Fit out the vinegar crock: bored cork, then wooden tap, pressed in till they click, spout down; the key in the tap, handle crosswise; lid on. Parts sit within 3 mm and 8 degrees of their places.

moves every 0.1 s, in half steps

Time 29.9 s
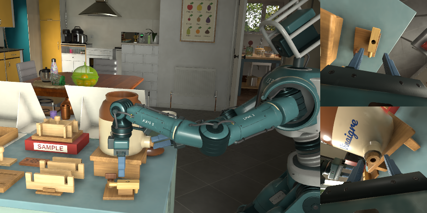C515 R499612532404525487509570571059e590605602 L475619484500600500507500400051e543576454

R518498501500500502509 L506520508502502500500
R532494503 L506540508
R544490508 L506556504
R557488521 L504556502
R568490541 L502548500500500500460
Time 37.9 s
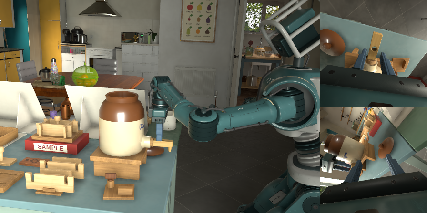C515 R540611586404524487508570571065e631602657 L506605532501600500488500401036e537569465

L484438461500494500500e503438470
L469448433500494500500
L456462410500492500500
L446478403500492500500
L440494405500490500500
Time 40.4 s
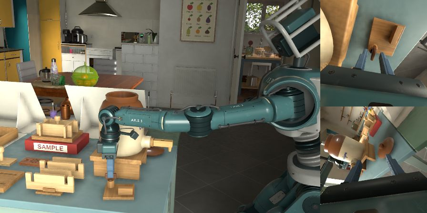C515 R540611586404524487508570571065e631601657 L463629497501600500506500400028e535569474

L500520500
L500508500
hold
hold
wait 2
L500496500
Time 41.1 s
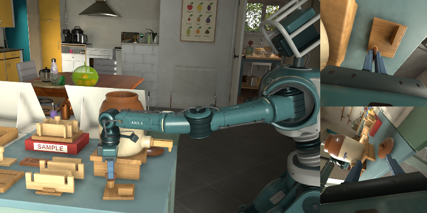C515 R540611586404524487508570571065e631601657 L463631497501600500506500400008e535571475

L500488500
L500476500
L500466500500502500500
L502452498500508500500
L504440496500516500500
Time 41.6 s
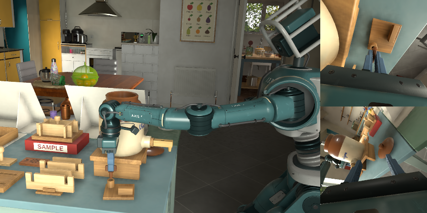C515 R540611586404524487508570571065e631601657 L464622497500600500502500400008e535568473

L515432487500530500500
L527430479500544500500
R500500500 L539432480500554498500
L549434486500558498500
L556440497502558500500
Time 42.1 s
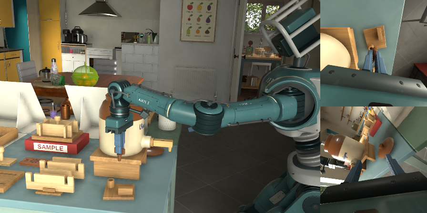C515 R540611586404524487508570571065e631601657 L473603493500600500458500409008e539562459

L562448505502560500500e520480449
L563456519500560498500
L567460531500558498500
L566468545500558498500
L568476555500558498500
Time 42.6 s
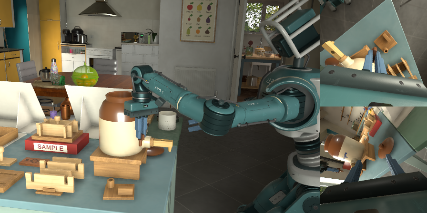C515 R540611586404524487508570571065e631602657 L491592500500600499416499445008e543559450

L565484565502556498500
L563490573502552498500
L561498579500550500500e487486521
Re502496498 L558506585500548500500e485482529
L552514582500544498500e480496537
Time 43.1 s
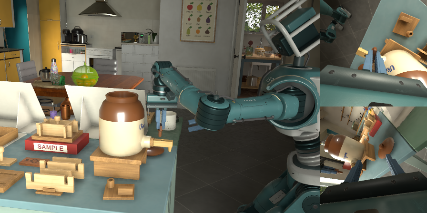C515 R540611586404524487508570571065e632601657 L508592520500600499400500491008e541556454

L543520574502538498500e480508541
L529520559502530500500e487508531
L520518541500522500500
L509512520500512500500
hold
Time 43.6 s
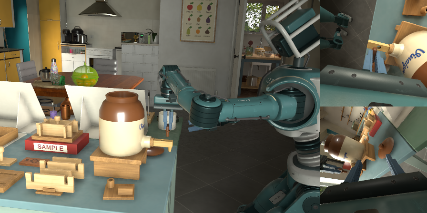C515 R540611586404524487508570571065e631602657 L514596532500600500401500512008e537558462

hold
hold
L496500502
L492502502
L486506499498500500500
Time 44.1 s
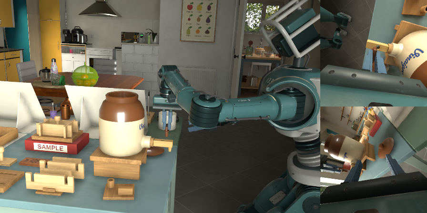C515 R540611586404524487508570571065e631602657 L513596532500600500401500512008e537558462

L482508499496502502500
L484512499
L488516499498502502500
L492520500
L498524500498500500500
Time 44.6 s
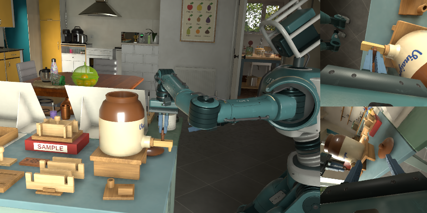C515 R540611586404524487508570571065e631602657 L509600532499600497401499514008e537559464

L500524500
L500522500
L500520500
L500516500
L500508500
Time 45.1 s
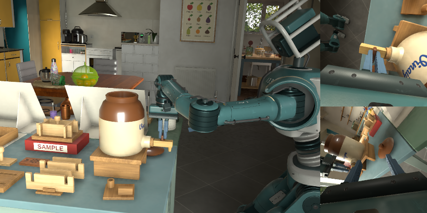C515 R540611586404524487508570571065e631602657 L509605532499600497401500513008e537562464

hold
hold
L500502500500500500513
hold
hold
hold
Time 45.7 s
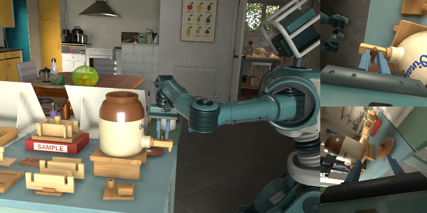C515 R540611586404524487508570571065e631602657 L509606532499600497401499513021e537562464

L500496500500500500512
L500492500
L500480500
L500462500
L499452512504492500525
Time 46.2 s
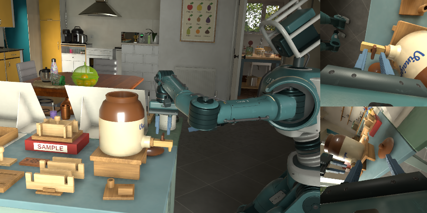C515 R540611586404524487508570571065e631602657 L509600532499600497401499513037e537560464

L497450532510478504500
L493462558514464507500
L486480583516458507500
L480506597518456505500e485500563
L475530601518458505500e489510564
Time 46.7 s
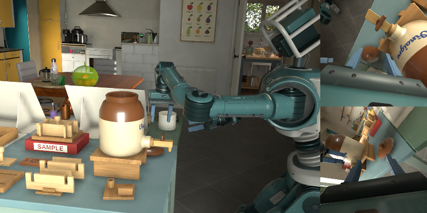C515 R540611586404524487508570571065e631602657 L506595552493599510403495477058e534558475

L474550597516462503500e493520562
L472566593516466503500e497534562
L470574583514470503500e499536562
L471574573512476501500
L475566559510482500500
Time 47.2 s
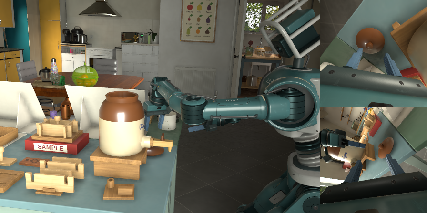C515 R540611586404524487508570571065e631602657 L498612575488597519413499450058e533566493

L480552541508488502500
L487534523506494502500
L496516510
hold
L500500500
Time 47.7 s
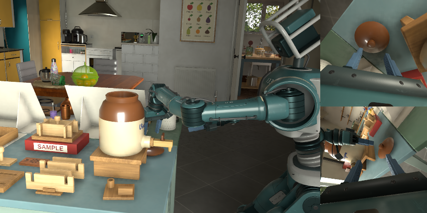C515 R540611586404524487508570571065e631602657 L496618580486597522415500447058e534570498

hold
L502504500
L506512504
L508528508
L505544512498500500500
L501554514
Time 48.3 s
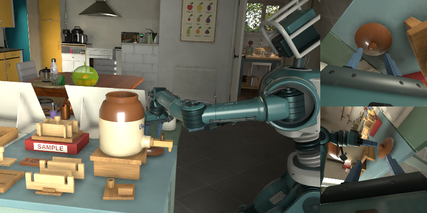C515 R540611586404524487508570571065e631602657 L498624581486597522415500447058e534572500

L497556514
L496548510
L496532506
L498518504500500502460
L498508502500500502460
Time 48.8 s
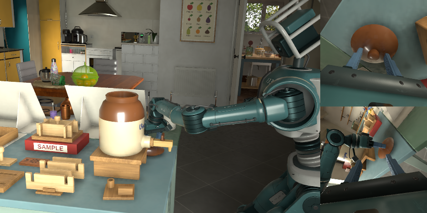C515 R540611586404524487508570571065e631602657 L497634584486597521415500447057e536577504

L500502500500498500460
L500500500500498500460
L500500500500500500461
hold
hold
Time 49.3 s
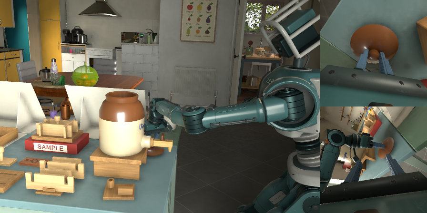C515 R540611586404524487508570571065e631602657 L497635584486597521416499446029e536578504

hold
L500498500
L500492500
L500474500
L500450500500498500500
L500424500500494500500e492460492
L502402496500488500500e488448495
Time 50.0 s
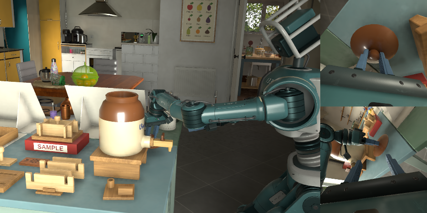C515 R539611586404524487508570571065e631602657 L497623584485597520417499444029e535573503

L502386492500484498500e490444494
L505380488500478498500e492444496
L505378484500474498500e494440496
L505378482498472500500e498436500
L505378480500468500500
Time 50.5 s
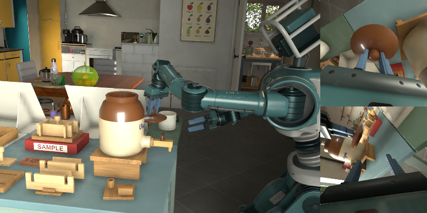C515 R539611586404524487508570571065e631602657 L498590579482597516433499426029e533557502

L505380478500466500500
L499384472500462498500
L493386468500460500500
L484394457500460502500
L472404445500460502500e512442493
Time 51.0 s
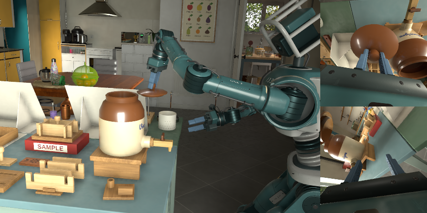C515 R540611586404524487508570571065e632601657 L496560570477597508464499407029e535541503

L461422432502462502500e511452478
L451444422502468502500e505468470
L451468426500478502500e503484468
L461486440500488502500
L476496463500494502500
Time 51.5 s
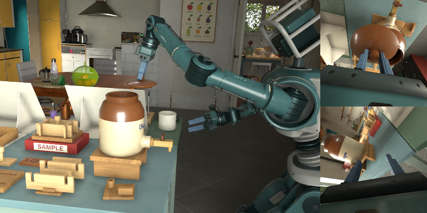C515 R539611586404524487508570571065e631602657 L484550552474597504486500401029e536533496

L489496483
hold
hold
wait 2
L492500494
L481500483
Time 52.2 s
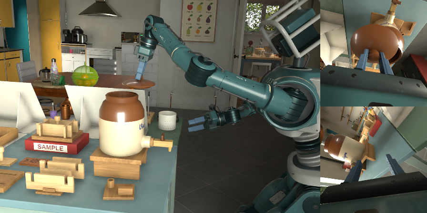C515 R540611586404524487508570571065e631602657 L483550550474597504486500401029e536533495

L465504468
R500500500 L454506460498500500500
L450508456
L454510460498500502500
L465516470
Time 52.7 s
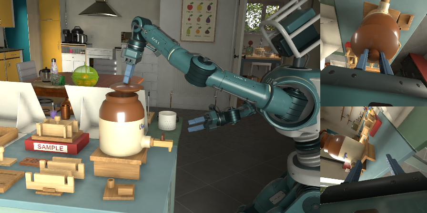C515 R539611586404524487508570571065e631602657 L471553540474597503486499401029e536534495

L479520481
L490520492
L498520498
L500514500
L500508500
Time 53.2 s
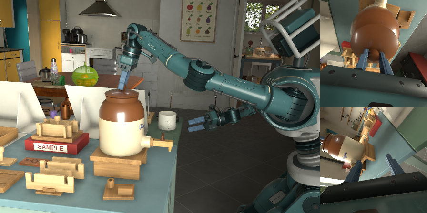C515 R539611586404524487508570571065e631602657 L468558538474597502486499401029e535537493

L502504500
hold
L500504500
hold
L500498500
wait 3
L500500500500500500513
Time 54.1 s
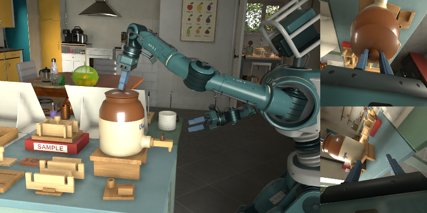C515 R540611586404524487508570571065e631602657 L468558538474596502486499401029e535537493

hold
hold
hold
L500500500500500500512
L502498500
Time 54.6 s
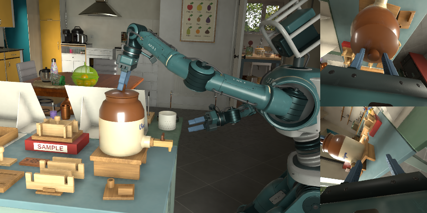C515 R540611586404524487508570571065e631602657 L468558538474596503486499401051e535537493

L504494500
L508480498
L510466496500500500511
L509450484
L502442466
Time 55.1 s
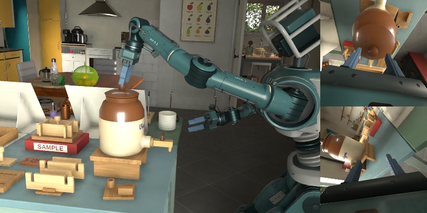C515 R540611586404524487508570571065e631602657 L470551536474596503486499401065e536533493

L491454434
L480476403
L477498383
L479512379
L485518383e506514422
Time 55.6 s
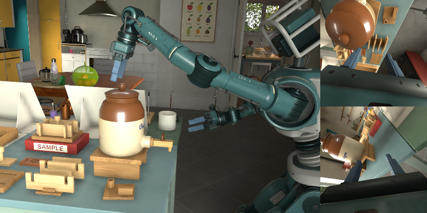C515 R540611586404524487508570571065e631602657 L465545510474596503486499401065e537532480

L489522387
L495520400
L498518418
L500510450
L501504482
